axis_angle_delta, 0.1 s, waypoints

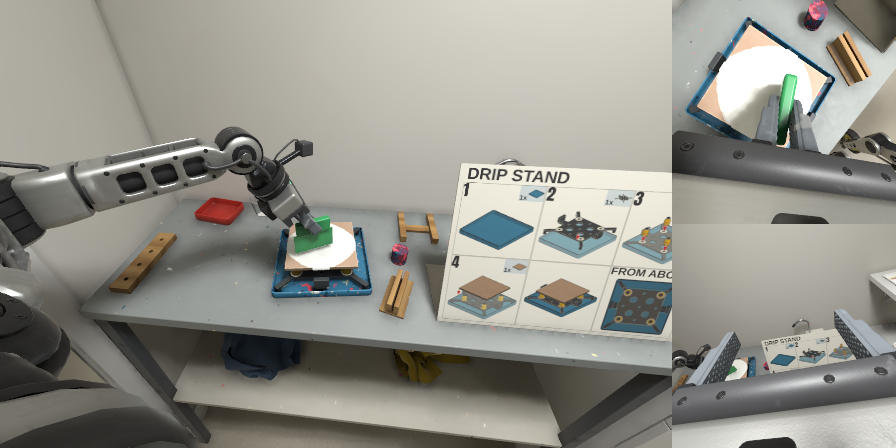R 397 -179 585, 86 48 -19, 49 -87 0, 110. L 474 339 139, 44 -30 -85, -56 -83 0, 13. Base. Head 33 38. Camera 112 47 501, 66 43 -61, 55 -84 0

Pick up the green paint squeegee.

right position: 0.0 0.0 0.0
left position: 0.5 0.7 -0.7; rotation: -0.05 -0.27 0.96 0.1; gripper: 0.0
base: 0.0 0.0 0.0
head: -0.1 -0.1
